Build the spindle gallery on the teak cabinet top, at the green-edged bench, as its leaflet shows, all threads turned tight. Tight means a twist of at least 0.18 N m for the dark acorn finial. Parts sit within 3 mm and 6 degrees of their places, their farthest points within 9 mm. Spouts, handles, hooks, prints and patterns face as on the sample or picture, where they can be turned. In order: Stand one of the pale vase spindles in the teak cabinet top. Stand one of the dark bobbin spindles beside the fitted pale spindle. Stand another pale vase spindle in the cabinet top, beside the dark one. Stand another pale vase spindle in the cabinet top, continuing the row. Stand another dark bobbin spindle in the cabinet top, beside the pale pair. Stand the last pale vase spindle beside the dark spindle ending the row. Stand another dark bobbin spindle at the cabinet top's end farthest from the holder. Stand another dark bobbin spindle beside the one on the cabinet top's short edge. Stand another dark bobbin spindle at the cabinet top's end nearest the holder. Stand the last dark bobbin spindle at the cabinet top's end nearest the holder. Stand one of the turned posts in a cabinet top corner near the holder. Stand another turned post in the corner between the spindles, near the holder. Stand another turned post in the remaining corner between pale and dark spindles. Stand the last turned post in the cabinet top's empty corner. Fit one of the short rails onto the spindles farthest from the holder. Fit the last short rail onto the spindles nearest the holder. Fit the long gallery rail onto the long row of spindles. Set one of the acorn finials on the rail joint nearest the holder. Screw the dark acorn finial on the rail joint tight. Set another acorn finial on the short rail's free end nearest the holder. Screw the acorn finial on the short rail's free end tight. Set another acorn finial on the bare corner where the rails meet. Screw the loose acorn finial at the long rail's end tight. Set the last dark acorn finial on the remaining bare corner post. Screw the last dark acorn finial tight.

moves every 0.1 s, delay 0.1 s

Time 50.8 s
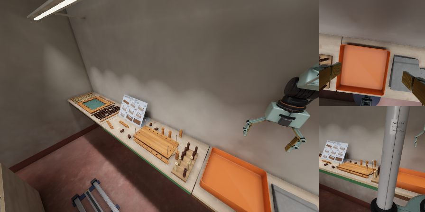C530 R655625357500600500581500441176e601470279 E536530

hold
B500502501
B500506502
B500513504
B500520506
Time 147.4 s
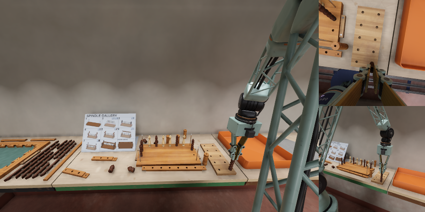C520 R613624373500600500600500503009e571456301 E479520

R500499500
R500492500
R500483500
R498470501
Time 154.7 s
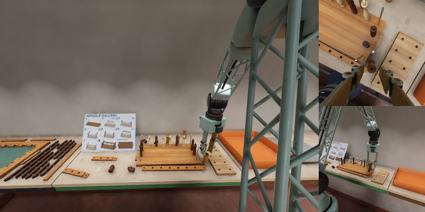C520 R578628387500600500593500537050e559457309 E479520

R500515500
R500512500
R500509500500500500460
R500505500500500500460
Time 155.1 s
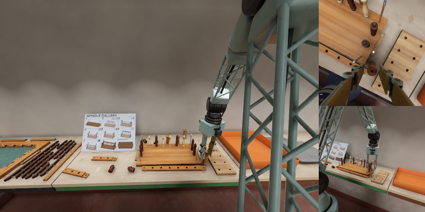C520 R578633387500600500593500537050e560458313 E479520

R500502500500500500460
R500500500500500500460
R500499500500500500463
hold
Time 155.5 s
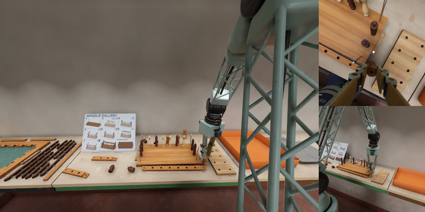C520 R578634387500600500593500537027e560459314 E479520

R500500500
hold
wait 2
R500493500
R500485500
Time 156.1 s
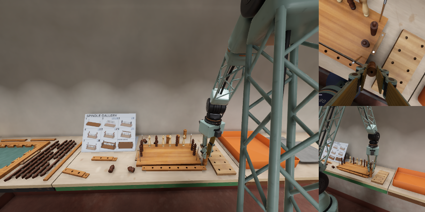C520 R578634387500600500593500537027e560459314 E479520

R499474500
R499466500
R498457500
R496454501
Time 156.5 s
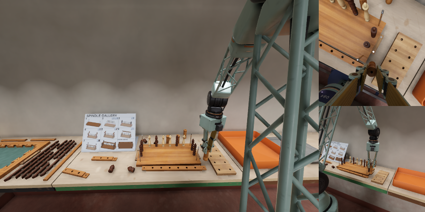C520 R578622387500600500593500537027e558456306 E479520

R492454502
R488456503
R480465505
R474476507499499501500
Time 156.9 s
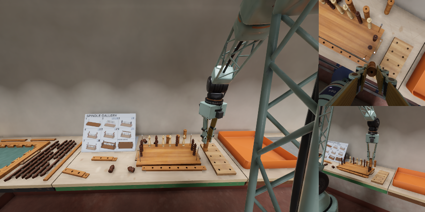C520 R574603388500600500593499537027e554452294 E479520

R475488508
R482494505499500502500
R491498503
hold
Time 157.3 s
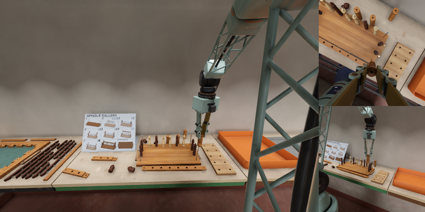C520 R565597391500600499593500537027e550451291 E479520

hold
hold
hold
R500504500
R500509500
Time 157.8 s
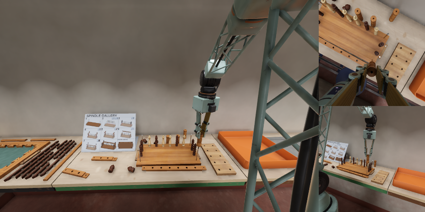C520 R565597391499600499593501537027e551451292 E479520

R500510500
R500508500
hold
R500502500
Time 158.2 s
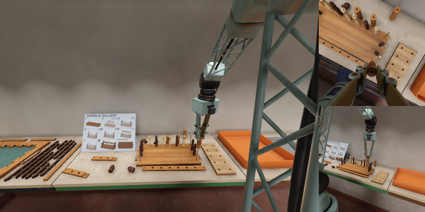C520 R565601391499600499593501537027e551452294 E479520

hold
hold
R500507500
R500514500
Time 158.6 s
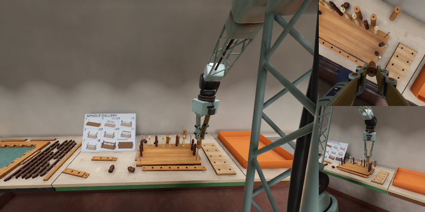C520 R565602391499600499593501537027e551452294 E479520

R500523500
R500526500
R500529500
R500530499
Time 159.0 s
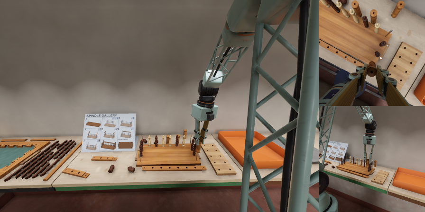C520 R565612391499600499593502537027e552453299 E479520

R500529500
R500528500
R500523500
R500518499
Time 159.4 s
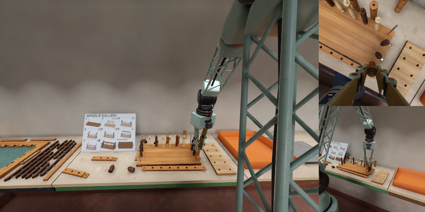C520 R565624391499600499593502537027e553456308 E479520

R500513500
R500510500
hold
R500502499
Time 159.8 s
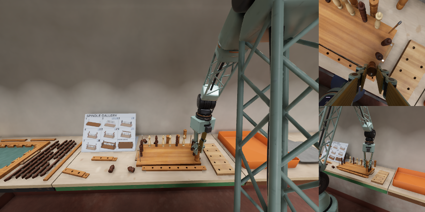C520 R565629391499600499593501537027e554458312 E479520

hold
hold
R500501500500500500512
hold
R500500500
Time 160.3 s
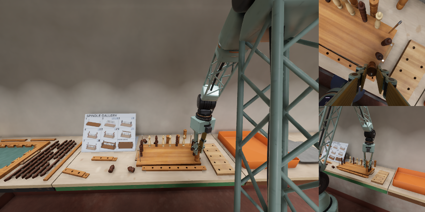C520 R565629390499600499593501537027e554458312 E479520

hold
hold
hold
R500496500
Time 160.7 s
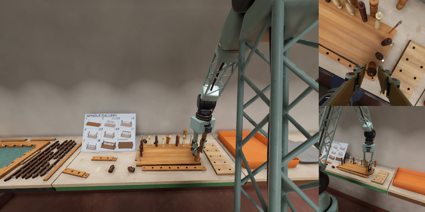C520 R565629390499600499593501537039e554458312 E479520

R500489500
R498480503500501500511
R495471508500502500500
R490472519500504500500
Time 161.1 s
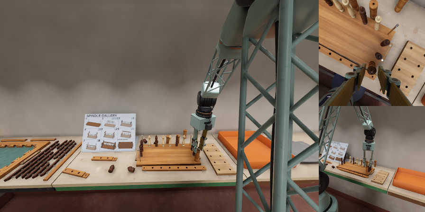C520 R564623391499600500593501536046e553457309 E479520

R483482532500507500500
R478493543499508500500
R476499546499508500500
R475500546501508500500
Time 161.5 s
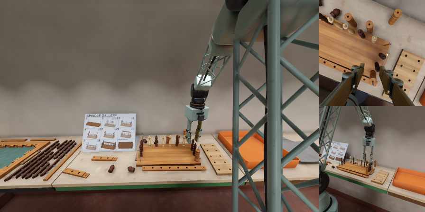C520 R557616405500600499596500527050e550457312 E479520

R475500546502508500500
R476500546502508501500
R476503547501509501500
R477509542501508501500
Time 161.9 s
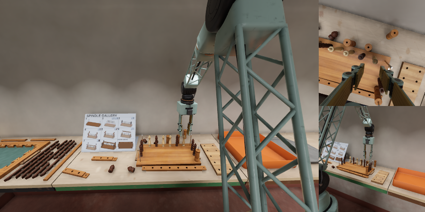C520 R547616424501600499599500515050e546463326 E479520

R480518536502507500500
R487523526502506500500
R492522514502505501500
R498515505
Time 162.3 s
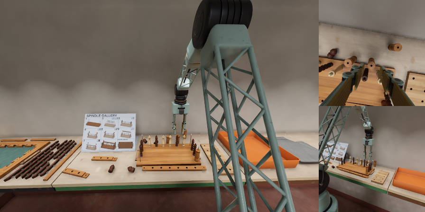C520 R540623438501600498600499505050e543471341 E479520

hold
hold
hold
hold
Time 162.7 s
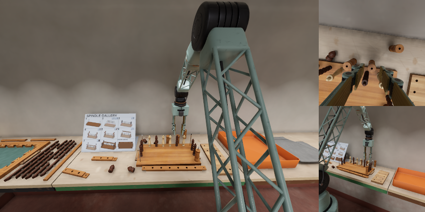C520 R540626438500600499600500503050e542473343 E479520

R499505500
R499510500
R500515500
R500515500501501500500
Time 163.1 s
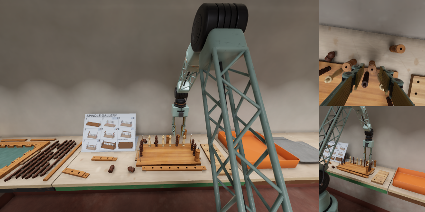C520 R540628438500600500600500503050e542473343 E479520

R500514500
R500511500500500500460
R500507500500500500460
R500504500500500500460
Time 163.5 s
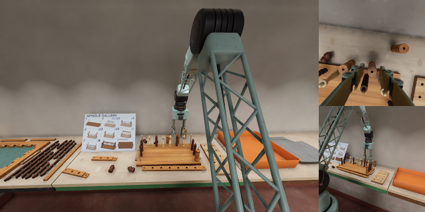C520 R540634438500600500600500503050e542475346 E479520

hold
R500500500500500500460
R500499500500500500472
R500500500
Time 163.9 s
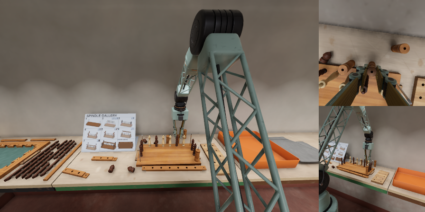C520 R540634438500600500600500503025e542475347 E479520

hold
hold
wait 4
R500491500
R500481500
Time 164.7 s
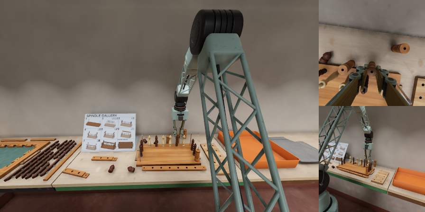C520 R540634438500600500600500503025e542475347 E479520

R501466499
R503456499
R507448497
R512449495
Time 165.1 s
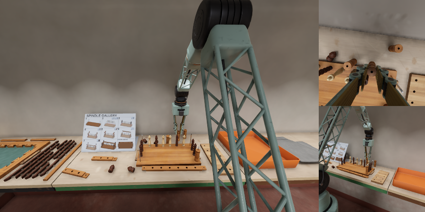C520 R540621438500600501600500503025e543471340 E479520

R522454490
R531461486
R540474483
R542486482499500500500
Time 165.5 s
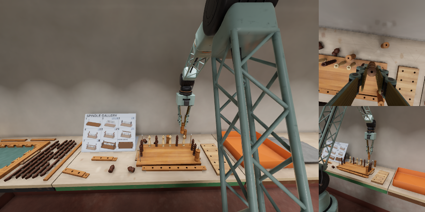C520 R549602434500600501600500503025e547464328 E479520

R535495486
R524497490
R511499495
R503500498
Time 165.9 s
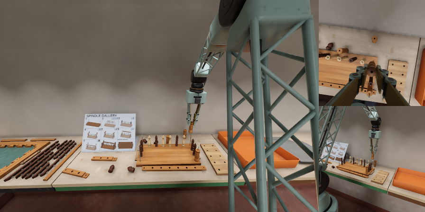C520 R562598429498600501600502503025e552461322 E479520

hold
hold
R500505500
R501509500
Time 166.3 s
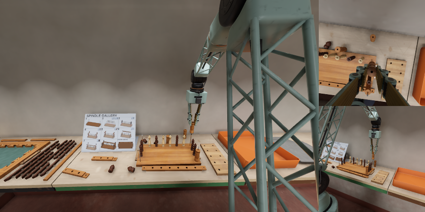C520 R564598428500600500600500503025e552462322 E479520

R501511500
R500508500501500500500
hold
R500501500
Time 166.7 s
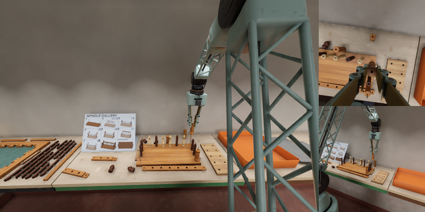C520 R564601428500600500600500503025e553462323 E479520

hold
hold
R500507500
R500514500
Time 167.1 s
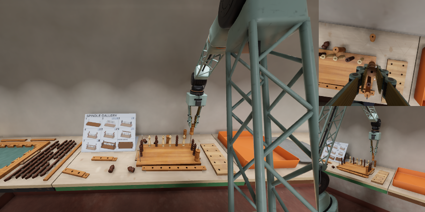C520 R564602428500600501600500503025e553462323 E479520

R500523500
R500528499
R500532501
R500529500
